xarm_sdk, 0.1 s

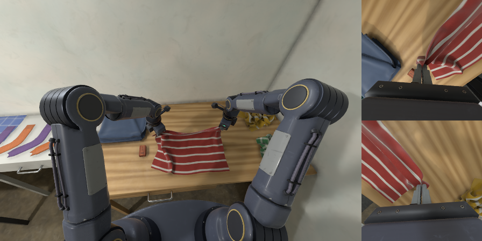R 540 -299 950, 14 0 -99, 81 -57 11, 3. L 539 74 951, 14 0 -99, -81 -58 -11, 2. Base. Head -6 49. Camera 67 -9 1598, 65 -6 -76, -10 -100 0
right.set_servo_cartesian([540.0, -298.7, 950.0, 173.4, -4.6, 55.6])
right.set_gripper_position(20)
left.set_servo_cartesian([539.0, 74.0, 951.2, -173.4, -4.7, -54.9])
left.set_gripper_position(19)
base.move(0.0, 0.0, 0.0)
head.move(-5.6, 48.8)

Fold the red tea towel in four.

right.set_servo_cartesian([538.2, -299.0, 950.3, 173.7, -4.4, 55.6])
right.set_gripper_position(13)
left.set_servo_cartesian([538.4, 74.3, 950.9, -173.7, -4.5, -54.9])
left.set_gripper_position(1)
base.move(0.0, -0.2, 0.0)
